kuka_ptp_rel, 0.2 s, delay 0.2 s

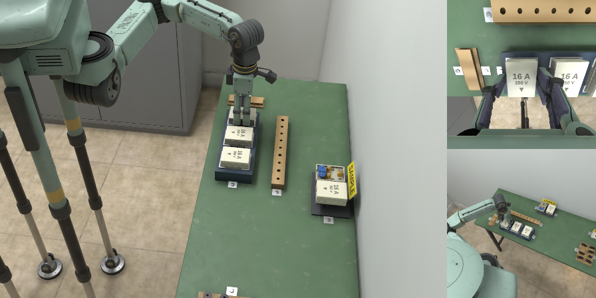R joints -73 94 78 125 -100 -97 137, 607 67 67, 0 0 -100, -18 -98 0, 59. Torso joints 609. Base. Camera 502 -1036 993, 3 72 -70, 100 -4 1

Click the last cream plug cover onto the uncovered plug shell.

PTP_REL {A1 -1.74, A2 3.26, A3 -3.05, A4 0.65, A5 -4.54, A6 -0.29, A7 0.13}
SET_torso({t1 2.8})
